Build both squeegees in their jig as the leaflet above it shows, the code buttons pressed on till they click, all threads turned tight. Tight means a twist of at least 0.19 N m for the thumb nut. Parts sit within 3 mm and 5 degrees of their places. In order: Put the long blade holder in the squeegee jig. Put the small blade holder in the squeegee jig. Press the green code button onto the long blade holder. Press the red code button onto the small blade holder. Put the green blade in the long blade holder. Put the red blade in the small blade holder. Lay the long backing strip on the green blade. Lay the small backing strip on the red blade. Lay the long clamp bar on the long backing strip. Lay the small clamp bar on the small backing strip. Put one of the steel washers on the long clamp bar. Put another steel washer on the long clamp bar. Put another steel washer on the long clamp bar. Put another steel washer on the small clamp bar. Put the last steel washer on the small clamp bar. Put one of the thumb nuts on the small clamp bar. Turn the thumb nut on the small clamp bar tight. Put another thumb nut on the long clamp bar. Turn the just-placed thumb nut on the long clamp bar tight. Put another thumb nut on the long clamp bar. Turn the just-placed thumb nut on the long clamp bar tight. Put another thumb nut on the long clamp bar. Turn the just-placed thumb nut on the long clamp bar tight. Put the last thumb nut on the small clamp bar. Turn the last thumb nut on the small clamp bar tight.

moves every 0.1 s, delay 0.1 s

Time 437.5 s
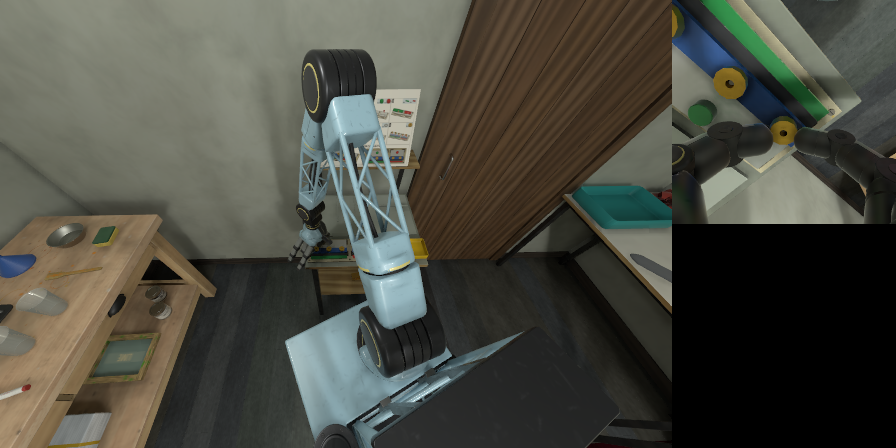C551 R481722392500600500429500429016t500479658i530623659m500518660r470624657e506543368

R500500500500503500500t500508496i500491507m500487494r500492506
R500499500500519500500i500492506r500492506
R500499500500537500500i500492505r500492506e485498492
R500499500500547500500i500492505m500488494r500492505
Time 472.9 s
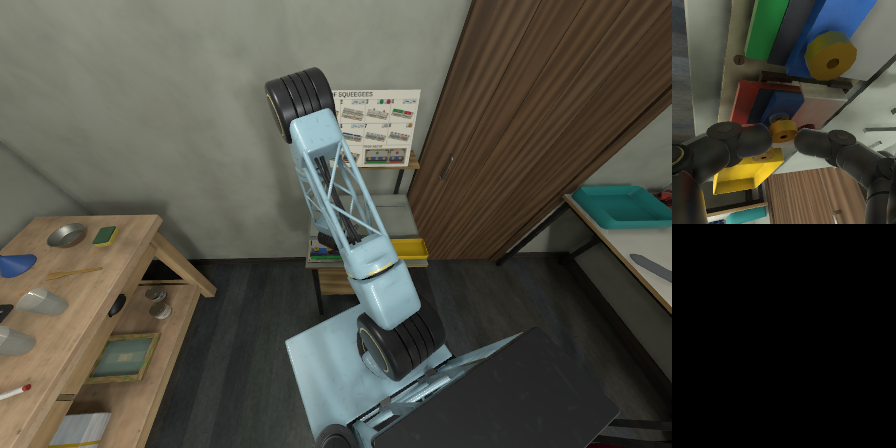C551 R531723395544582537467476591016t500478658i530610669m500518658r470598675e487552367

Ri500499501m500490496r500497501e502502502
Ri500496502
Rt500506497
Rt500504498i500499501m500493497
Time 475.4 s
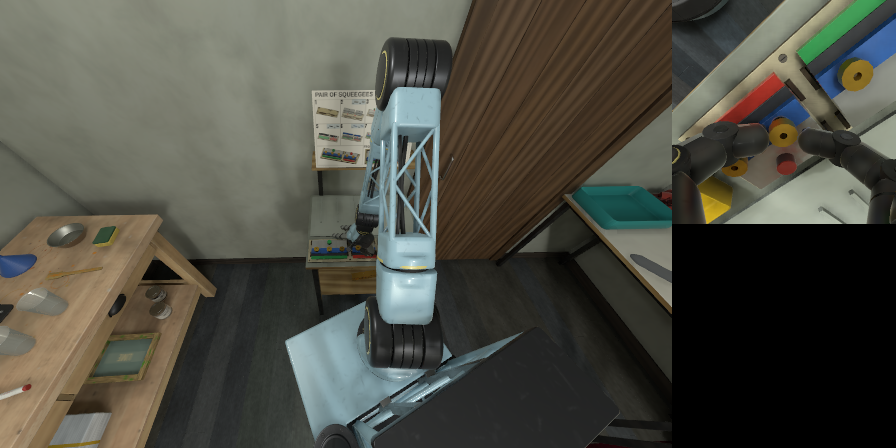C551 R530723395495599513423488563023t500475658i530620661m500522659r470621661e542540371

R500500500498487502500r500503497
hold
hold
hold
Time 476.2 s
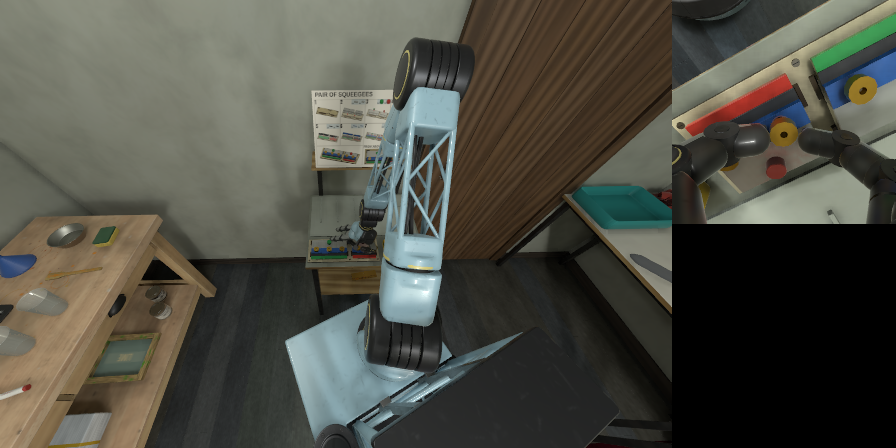C551 R530723394490599506413488548020t500477658i530623658m500521660r470625657e549541371

Rt500500499i500501499m500498499r500499501
Rt500501498i500499501m500495497r500496503
R500500500500503500500i500498502r500493506
R500500500499519500500t500503498i500497502m500495498r500493506
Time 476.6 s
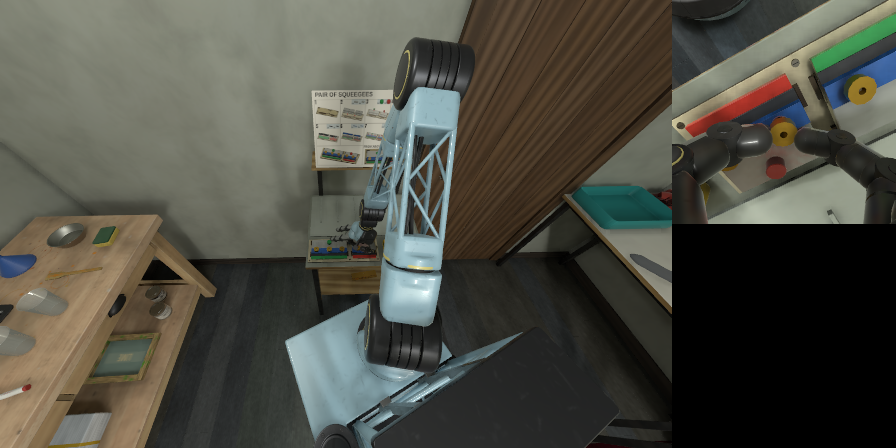C551 R530723394490599506413488548017t500478658i530622659m500518660r470622659e549540371

R500499500499537499500t500504499i500497503r500494505
R500499500500547499500t500504498i500497503m500494497r500493505
R499499499501549499500t500505498i500494505m500493497
R500500499500549500500t500506497i500496503m500492496r500494504
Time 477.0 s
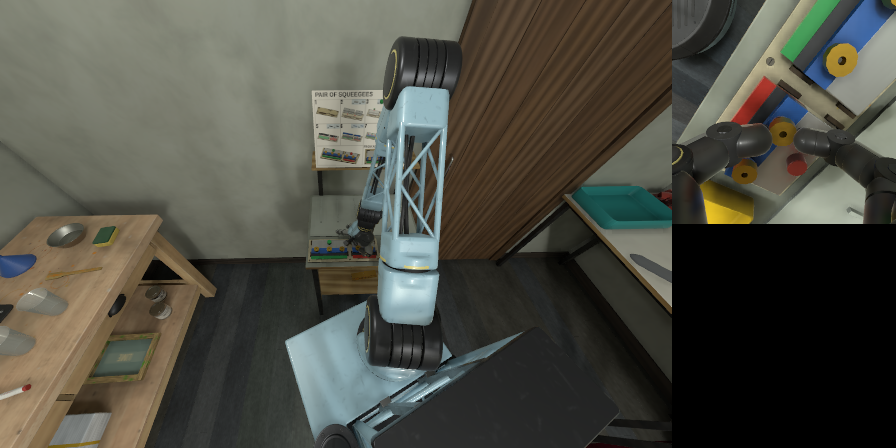C551 R531722394494599510449489585016t500478658i530619662m500518660r470614665e544540370

R500500500500548500500i500497502r500493504
R500500500500548500500t500507497i500499501m500490496r500492505
R499500500500548499500i500499500m500490495r500492505
R499500500500548499500t500508496i500499500m500489494r500493504
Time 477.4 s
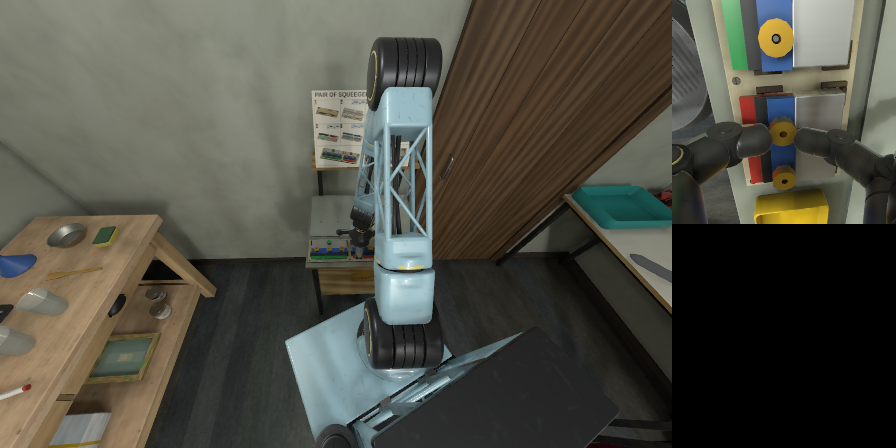C551 R531722394501599511507489599016t500478658i530611668m500518660r470607670e535539370

R499500500500547499500i500499501r500493504
R499500500500544500500i500501499m500489495r500494503
R499500500500539500500t500507497i500502499m500490495r500495502
R499500500500537500500r500496502e452507493
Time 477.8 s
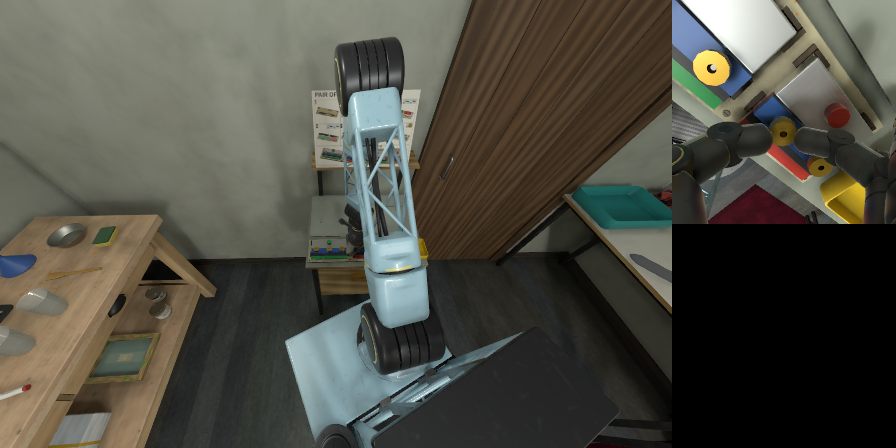C551 R531722394508599508573489568016t500478658i530606672m500518660r470598675e519540369

R499500500500536499500e450510492
R499500500500535499500
R500500500499537499500m500491495
R500500500499540499500t500506497r500499500
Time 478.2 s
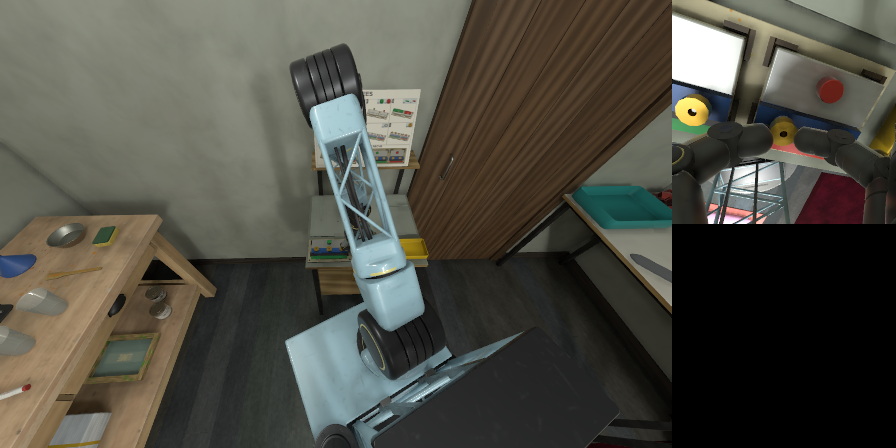C551 R531722394510599503597489522016t500479659i530607671m500518661r470595676e501543366

R499500500500541499500
R499500500500542499500
R500500500500544499500t500505497
R500500500500545499500
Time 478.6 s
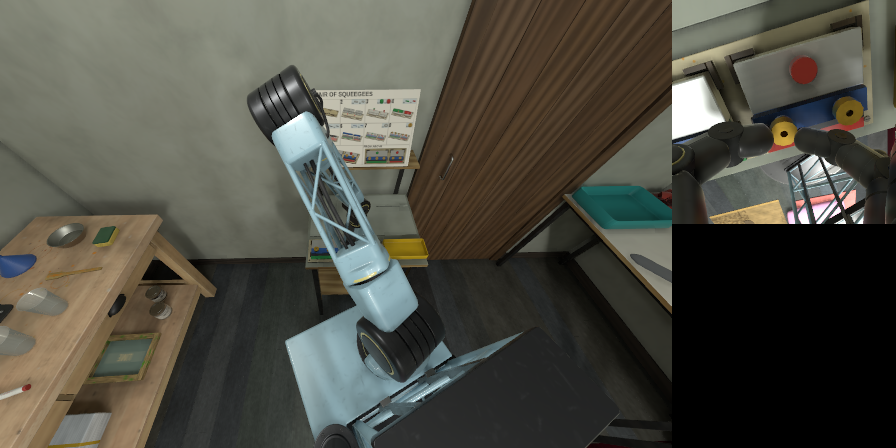C551 R530722394510599496592489463016t500479658i530607671m500519661r470594676e481551363

R500500500500541499500
R500500499500526500500
hold
hold
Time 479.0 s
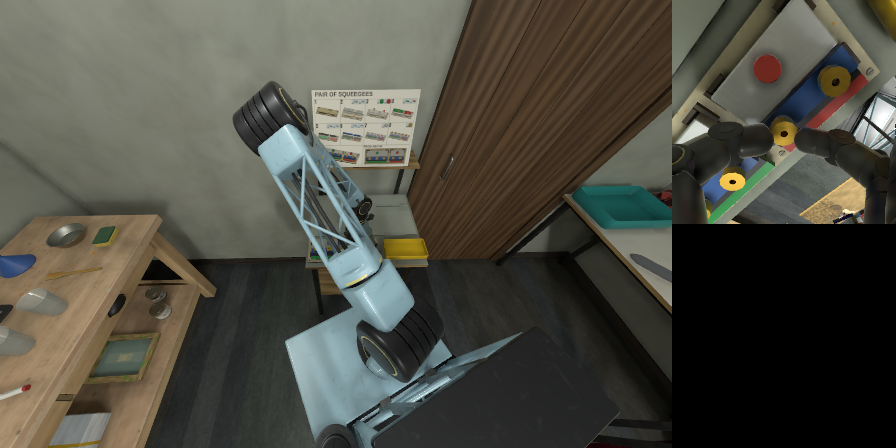C551 R531722394507599492565489425016t500479658i530607671m500519661r470594676e473558362

hold
hold
R500500500t500503499i500501500m500495498
Rt500499500m500500501
Rm500501500
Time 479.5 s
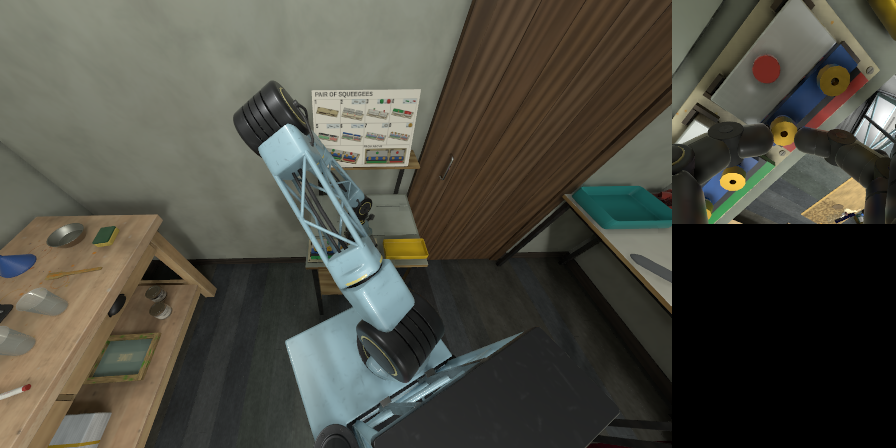C551 R530722394507599492565489425016t500479658i530607671m500519661r470594676e473558362

Ri500501500
Rt500498500i500498501m500502500
Rt500497500i500499501m500503500
Rt500497500i500507495m500503500r500513494
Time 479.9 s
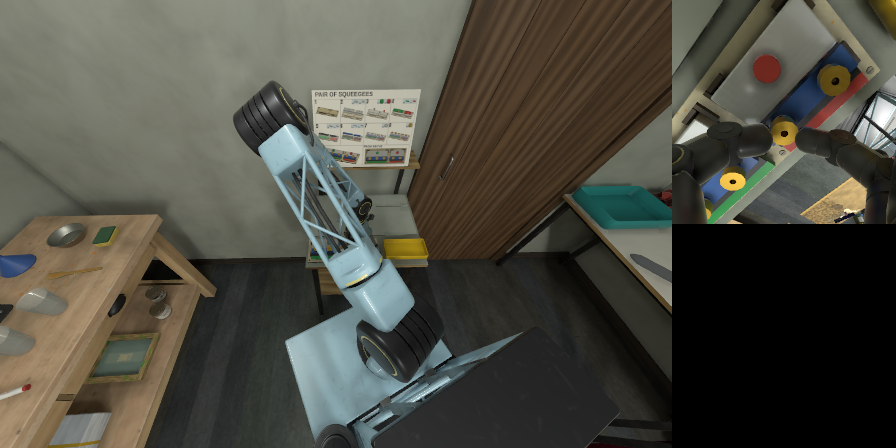C551 R530722394507599492565489425018t500478658i530608671m500520661r470594676e473558362

Ri500512491r500517491
Ri500516488m500501499r500517490
Rr500516489
R500500500500489500500i500510492r500514489
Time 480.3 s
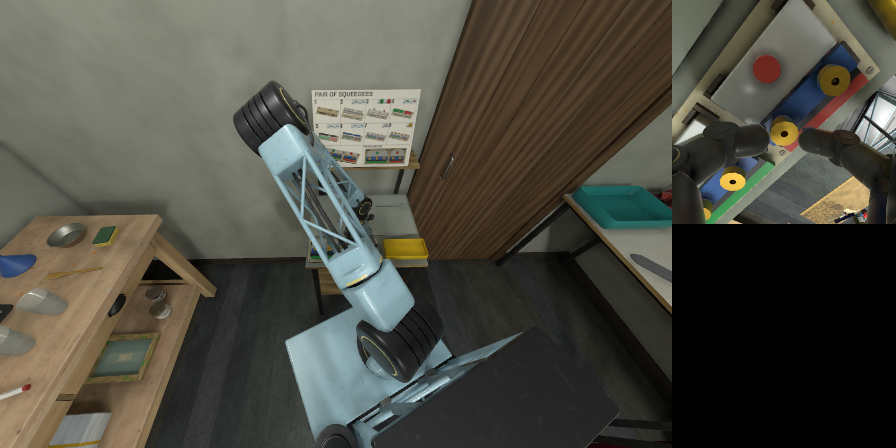C551 R530722394507599492565489425023t500476658i530612668m500522661r470609669e473558362

R501501500500472500500r500510492e508492500
R501501499500460500500i500505496r500506495
R501500499500457500500
R500499500500458500500
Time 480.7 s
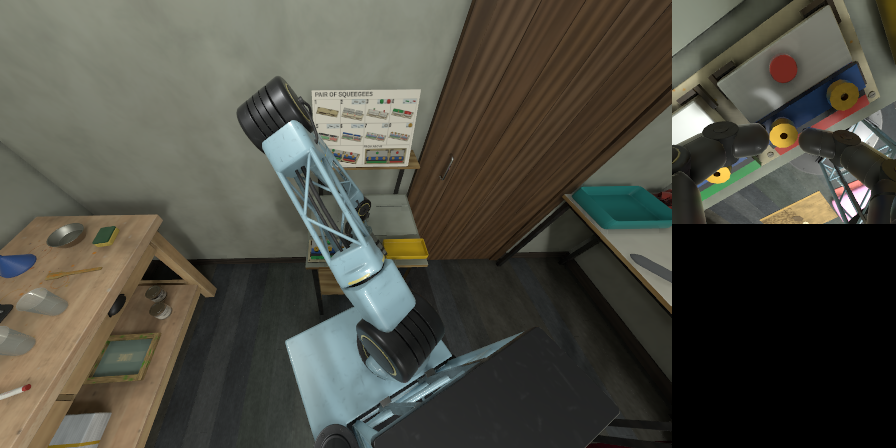C551 R531723394510599494586489451023t500475658i530621661m500522660r470623658e476555363

R500499500500458500500i500502498
R500500500500458500500
R501500500500461501500
R501500500500464501500
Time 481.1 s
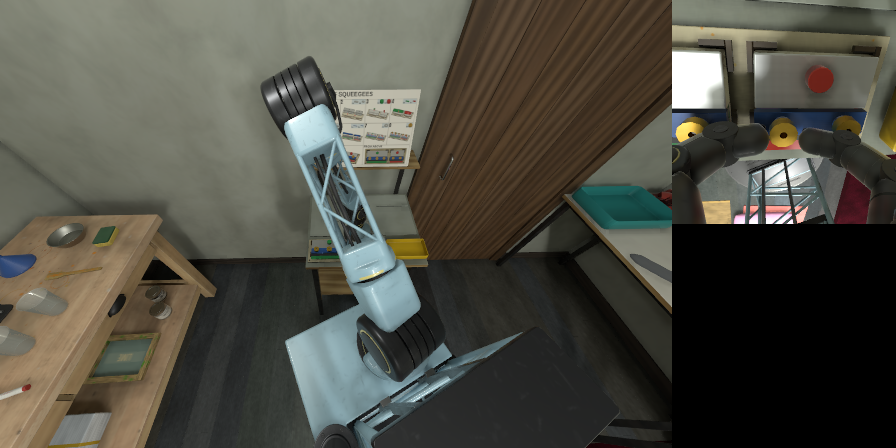C551 R531723394512599501599488509023t500475658i530624657m500522660r470625657e491547365

R500499500500465501500
R500499500500465500500
R501499501500465501500
R501500500500463501500
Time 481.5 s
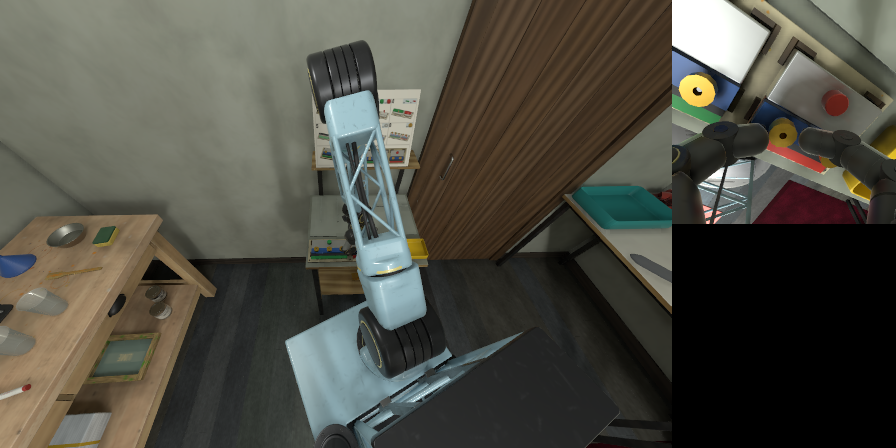C551 R531723394510599506581488557023t500475658i530625657m500522660r470625657e510541368

R501500500500458501500
R500500500500454501500
R500500500500452501500
R501500500500452501500
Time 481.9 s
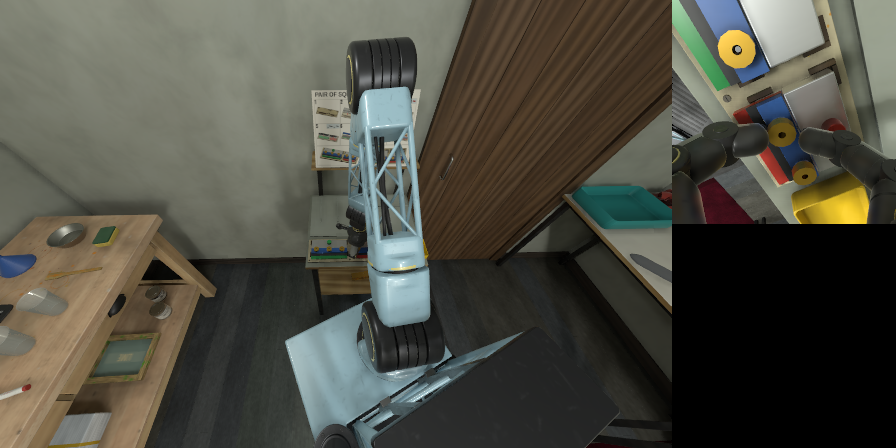C551 R531723394505599510534489593024t500475658i530625657m500522660r470625657e527540370

R501500500500452501500
R500500500500453501500
R500500500500453501500
R501500500500452501500
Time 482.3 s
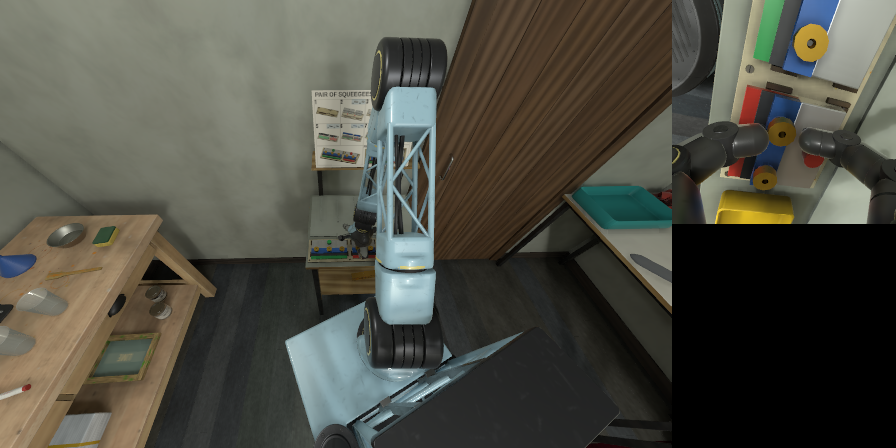C551 R531723394497599511466489594024t500475658i530625657m500522660r470625657e539540370

R501500500500452501500
R500500500499460500500t500503500m500497500
R500500500499478500500t500505500m500495500
R499500501500493500500
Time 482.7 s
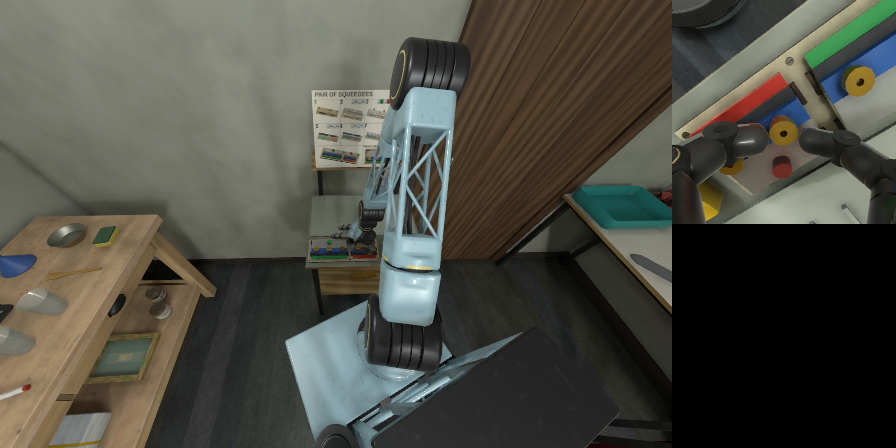C551 R530723394491599507419488558023t500475658i530625657m500522660r470625657e548540371

Rt500500499m500499500
Rt500502498i500498502m500497498r500498502
Ri500494505r500495504
R500500500500508500500t500503498m500496498
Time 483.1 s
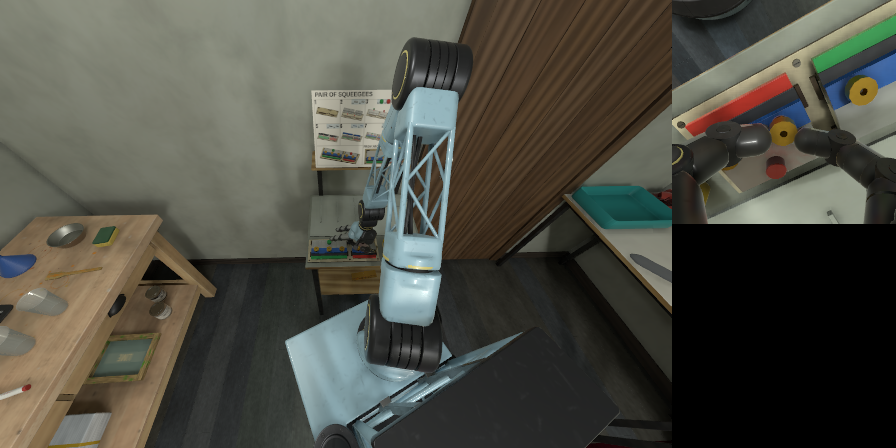C551 R530723394490599506413489547018t500478658i530625657m500519660r470625657e548541371

R500499500500525500500t500504499i500495504m500495498r500495504
R500499500500541500500t500504499i500493505m500494498r500493505
R500499499500548500500t500504499i500492506m500494497r500492506
R500500499500549500500t500506498i500492506m500493497r500492506
